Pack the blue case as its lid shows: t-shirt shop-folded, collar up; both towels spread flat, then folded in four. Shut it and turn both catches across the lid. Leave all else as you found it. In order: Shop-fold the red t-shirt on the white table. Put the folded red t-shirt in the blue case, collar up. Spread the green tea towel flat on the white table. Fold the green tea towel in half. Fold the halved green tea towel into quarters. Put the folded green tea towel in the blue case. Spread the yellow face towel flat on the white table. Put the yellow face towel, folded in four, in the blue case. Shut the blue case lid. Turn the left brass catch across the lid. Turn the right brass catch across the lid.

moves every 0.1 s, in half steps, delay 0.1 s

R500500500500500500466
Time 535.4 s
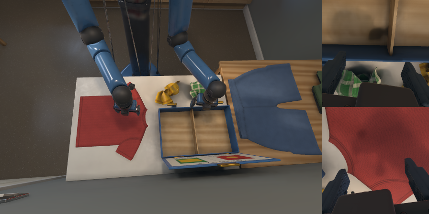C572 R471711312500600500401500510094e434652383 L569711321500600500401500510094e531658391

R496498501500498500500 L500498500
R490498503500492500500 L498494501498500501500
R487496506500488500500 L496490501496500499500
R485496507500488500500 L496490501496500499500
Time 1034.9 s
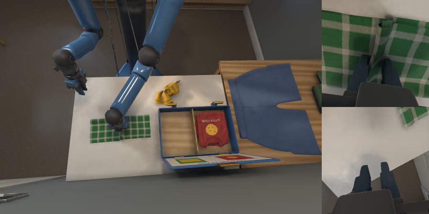C572 R411706337501598479480480404020e420686420 L460736296500600500400500495026e497661365

L503510501500500500492
hold
L503510503502500499495
hold
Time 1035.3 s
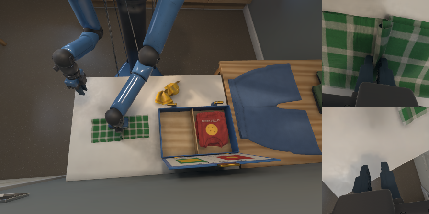C572 R411706338501598479480480404020e420686420 L459736296500600500400500495012e497661365

L503510503502500499497
hold
hold
hold
hold
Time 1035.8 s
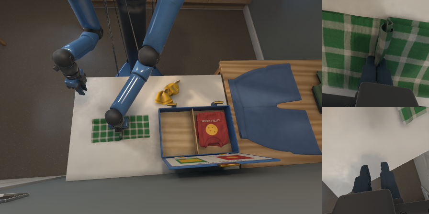C572 R411706337501598479480480404020e420686420 L459736296499600500400499495006e497661364

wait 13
L505506503500500500500
L505500503
L503492503
L503486503501500502500
L501480502
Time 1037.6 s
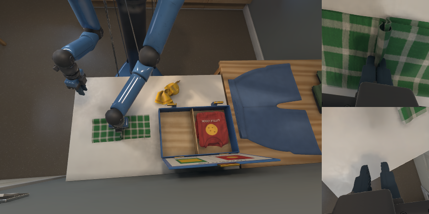C572 R411706337501598479480480404020e420686420 L460735296499600500400499495006e498662365

L501478502499500503500
L500476500
L500476500501500502500
L500478500
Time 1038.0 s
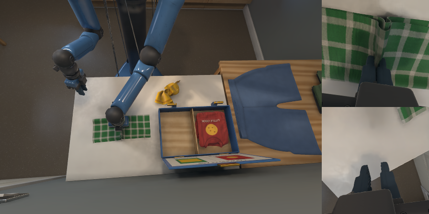C572 R411706337501598479480480404020e420686420 L460730297497600500400497495006e499664367

L500482500501498502500
L500484500499498503500
L500488500
L500494500
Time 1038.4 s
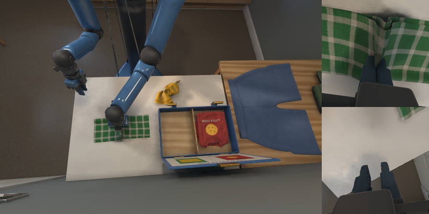C572 R411706337501598479480480404020e420686420 L460726296496600500400496494006e500664367

L500498500
hold
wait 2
L501496502501500502500
L500490500499500504500
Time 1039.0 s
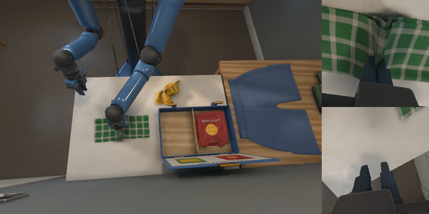C572 R411706337501598479480480404020e420686420 L460725296496600499400496494006e500664367

L500486500499500504500
L500486500499500504500
L500486500499500504500
L500484500500502506500
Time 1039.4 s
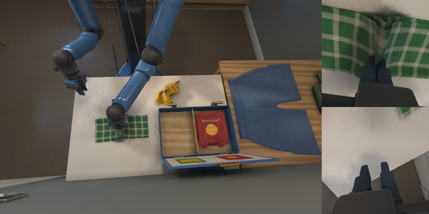C572 R411706337501598479480480404020e420686420 L460723296493600499400492494006e501665368

L500482500500502506500
L503482501500500506500
L501482502502498506500
L500480500500500506500
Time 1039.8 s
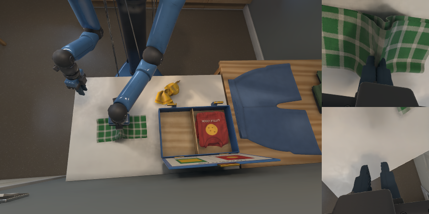C572 R411706337501598479480480404020e420686420 L460719297488599499401488494006e502666369

L500478500500500506500
L501480502500500506500
L500476500499500509500
L500476500499500509500
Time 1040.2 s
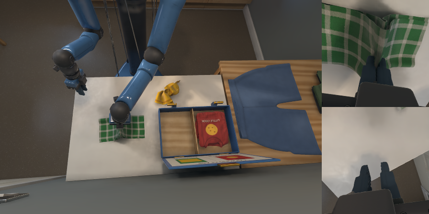C572 R411706337501598479480480404020e420686420 L460715297483599499402483494006e503667369

L500474500500498508500
L500474500500498508500
L500472500499500511500
L500472500499500511500
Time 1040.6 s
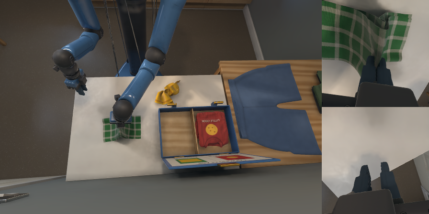C572 R411706337501598479480480404020e420686420 L460709297477597498403477493006e505668369

L498470501499498511500
L498470501499498511500
L500470500499498511500
L500468500499500511500
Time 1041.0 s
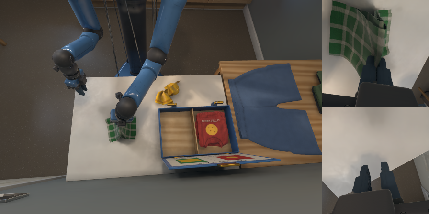C572 R411706337501598479480480404020e420686420 L460703297469595497405469493006e507668369

L500468500499500511500
L500466500499498511500
L500466500499498511500
L500466500500498513500
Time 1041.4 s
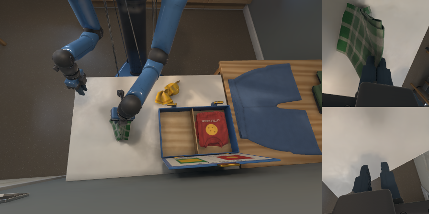C572 R411706337501598479480480404020e420686420 L460696296461592496408461492006e508668369

L502464499500496513500
L504462499497492511500
L504460499497488511500
L504458499497484511500
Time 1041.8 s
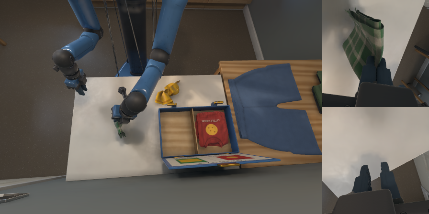C572 R411706337501598479480480404020e420686420 L460688296454588494412453489006e510669369

L508456498497484511500
L510456497498484513500
L510458497496484514500
L511458496495484512500
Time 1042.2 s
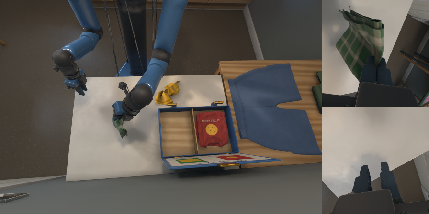C572 R411706337501598479480480404020e420686420 L462678296447584486419445480006e512670370

L513462496497484511500
L513466496497484511500
L516472497495482512500
L518478497497482511500
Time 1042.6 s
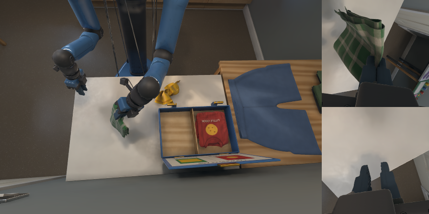C572 R411706337501598479480480404020e420686420 L464670295442578477427438472006e515671371

L520486496498482507500
L524490495499480503500
L530492495500480500500
L534492494500480500500
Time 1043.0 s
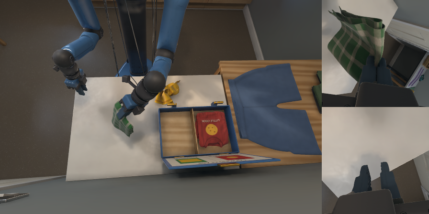C572 R411706337501598479480480404020e420686420 L469666294442575467435433463006e517673374

L536492493500480500500
L537492493500480500500
L540492494500480500500
L542494493500480500500
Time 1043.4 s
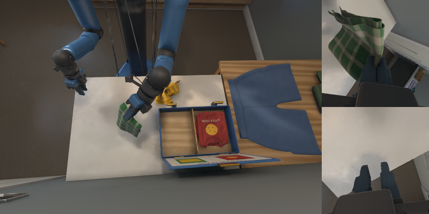C572 R411706337501598479480480404020e420686420 L477665292448575459441433454006e519674375

L546496492500478500500
L545496490500478500500
L545494490500480500500
L545494490500480500500
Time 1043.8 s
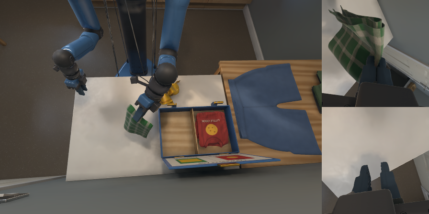C572 R411706337501598479480480404020e420686420 L486664291455575451450433445006e521675377

L544496493500482500500
L544498493499482498500
L543498491499480498500
L541498491500480500500
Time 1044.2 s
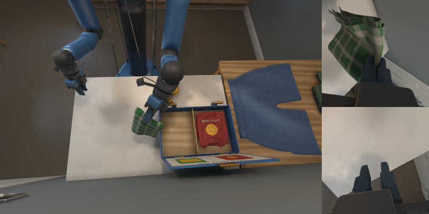C572 R411706337501598479480480404020e420686420 L496663289463575445458434438006e523675377

L539498492500482500500
L537498491500482500500
L535500491500484500500
L535500491500484500500
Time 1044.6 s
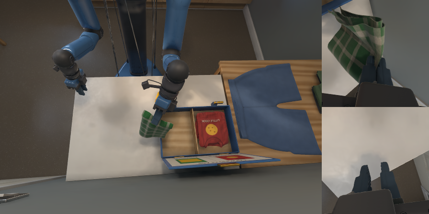C572 R411706337501598479480480404020e420686420 L505663287471575440467434433006e525676377

L535500491500486500500
L533500492500486500500
L531502492500486500500
L531502490500486500500
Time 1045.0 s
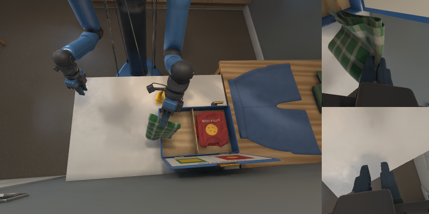C572 R411706337501598479480480404020e420686420 L513663284478575437475434430006e527676377

L531502490500486500500
L531502490500488500500
L529502491500488500500
L529502491500488500500
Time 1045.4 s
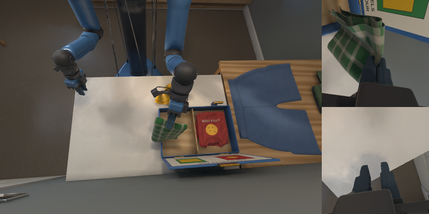C572 R411706337501598479480480404020e420686420 L519664282484575436482434427006e528675377

L527502492500488500500
L527502492500488500500
L525502492499488498500
L525502492499490498500
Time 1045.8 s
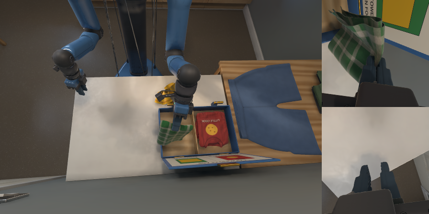C572 R411706337501598479480480404020e420686420 L526664280490575435489434426006e529675376

L523504493500490500500
L520504492500490500500
L511500495500494500500
L504498499
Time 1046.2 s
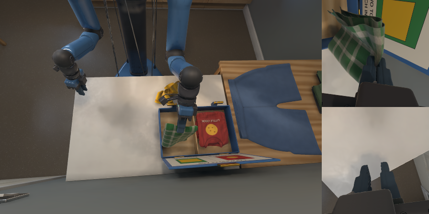C572 R411706337501598479480480404020e420686420 L531665278496575434494434425006e530675376

hold
hold
hold
L508502498500496500500
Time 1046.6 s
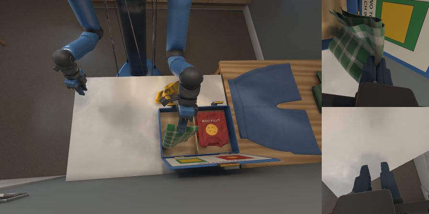C572 R411706337501598479480480404020e420686420 L531665278496575434495434425006e530675376

L517504495500492500500
L519504494500492500500
L518502492500492500500
L517502493500492500500
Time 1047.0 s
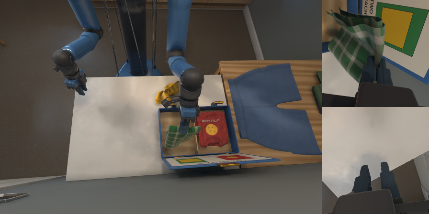C572 R411706337501598479480480404020e420686420 L534666277499575434498434425006e530675376

L515502495500494500500
L515502495500494500500
L513502496500494500500
L511502496500494500500
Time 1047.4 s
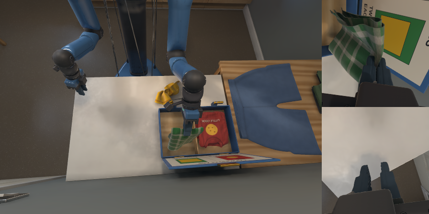C572 R411706337501598479480480404020e420686420 L537666276502575434502434425006e531674375

L511502496
L506502498500498500500
L502500499500498500500
hold
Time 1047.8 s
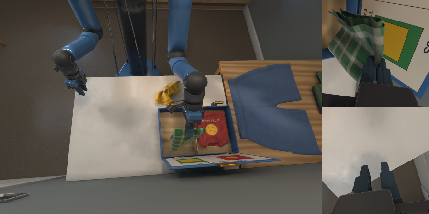C572 R411706337501598479480480404020e420686420 L540667275504575434504434425006e531674374

hold
hold
hold
hold
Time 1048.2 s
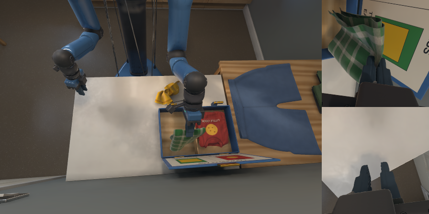C572 R411706337501598479480480404020e420686420 L540667275505575435504434425006e531674374

hold
hold
hold
hold
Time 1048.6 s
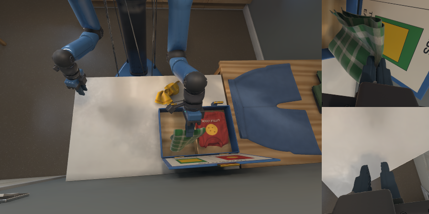C572 R411706337501598479480480404020e420686420 L540667275505575434504434425006e531674374

hold
hold
hold
L500504500
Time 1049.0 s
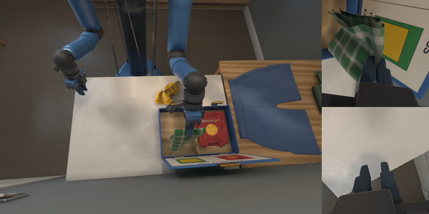C572 R411706337501598479480480404020e420686420 L540667275505575434504434425006e531674374

L500508500
L500510500
L500510500
L500512500
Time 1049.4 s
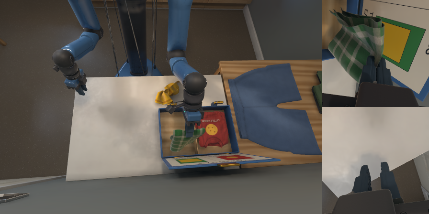C572 R411706337501598479480480404020e420686420 L540669275505575434504434425006e531674375

L500512500
L500512500
L500514500
L501514497503500501500
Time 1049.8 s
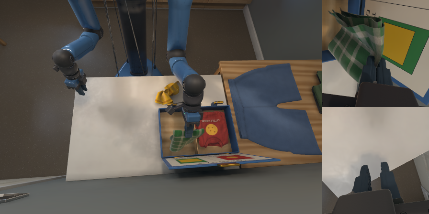C572 R411706337501598479480480404020e420686420 L540671275505575434504434425006e531675377

L501514497
L501514497
L501516497
L501516496
